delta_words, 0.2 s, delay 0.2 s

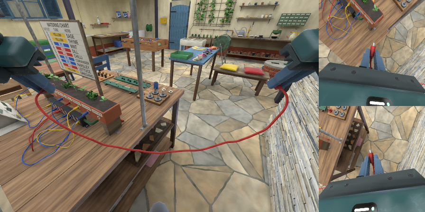R 286 128 277, -1 85 52, 100 0 1, 13. L -283 142 277, 0 88 47, 100 -2 3, 13. Base. Head 0 35. Camera 579, 0 58 82, 100 0 0

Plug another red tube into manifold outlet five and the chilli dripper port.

R right 1 down 9 near 4 tipnear 2 close 13 L left 10 up 6 near 4 tipaway 1 cw 2 tipleft 2 close 13
